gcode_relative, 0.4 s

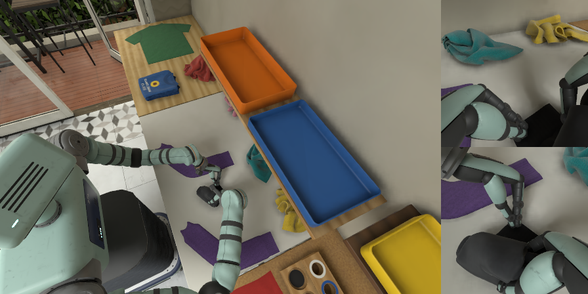R 478 -35 814, -69 16 -71, 69 42 -58, 14, tips 13 27 105, 17 53 105, 4 53 105. L 529 32 797, -13 -60 -79, -97 -8 21, 0, tips 12 -37 105, 17 -41 105, 3 -37 105. Base. Camera 403 -276 1696, 21 46 -86, 91 -40 1

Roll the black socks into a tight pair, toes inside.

T1 G91 G1 X5.6 Y1.9 Z1.0 A-5.1 B10.7 C4.9 S11.2
T2 G91 G1 X0.1 Y0.3 Z-0.1 A0.0 B0.0 C0.0 S0.3
